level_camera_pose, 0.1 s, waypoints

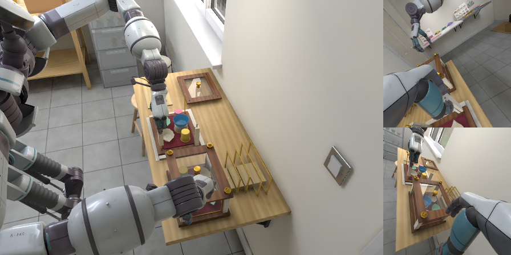R 25 831 499, 0 100 -1, 51 1 86, 90, tips 21 3 153, 34 113 154, 9 113 155. L -131 896 921, 0 100 0, -29 0 96, 6, tips 22 -38 153, 24 -74 155, 9 -56 79. Base. Camera 1067, 1 70 72, 100 -1 0
R506708375500600499551501586090t500500500i500500500m500500500 L467724480500600500471500596006t500500500i500500500m500500500 B500500500

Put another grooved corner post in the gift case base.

L467732480500600500471500596000t501492498i501508498
